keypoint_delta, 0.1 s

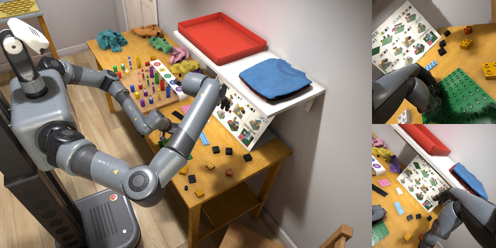R 96 705 742, -1 100 0, 73 0 68, 96, tips 17 -13 122, 29 106 123, 6 107 125, -18 107 121. L -25 1018 844, 1 100 1, -93 1 -37, 23, tips 16 -26 123, 25 -65 124, 6 -65 124, -14 -43 56. Base. Camera 1045, 0 72 69, 100 -1 0

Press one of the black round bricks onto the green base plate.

R501501501500500499500500499t500500500 L500510500511500506483501495t504477493i499510497m500511496r500500500 B500500500
